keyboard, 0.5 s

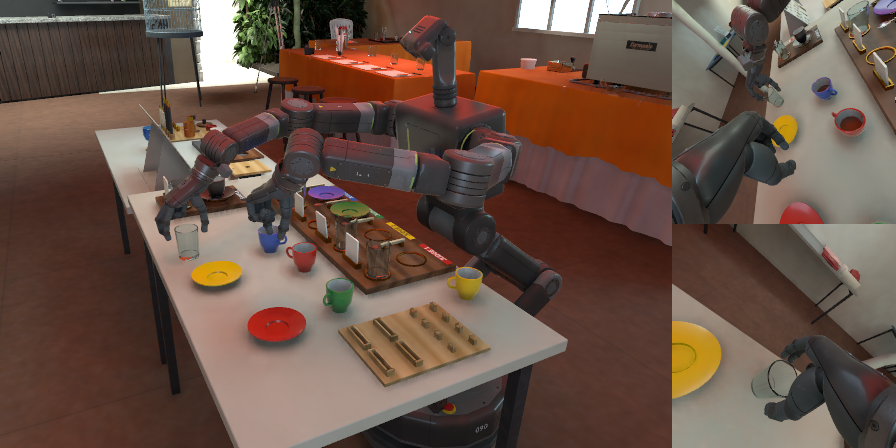R -364 551 1193, 0 100 0, -89 0 -46, 75, tips 15 3 124, 24 92 126, 6 92 125, -10 40 66, -21 39 60. L -123 468 1017, 0 100 0, 75 1 -66, 8, tips 15 -30 125, 15 -63 126, 6 -44 74, -10 -40 66, -22 -39 60. Base. Camera 622, 1 40 91, 100 -1 0

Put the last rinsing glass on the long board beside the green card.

R> d1 f1 x10 thumb 0 4 0 index 0 -5 0 middle 0 -5 0
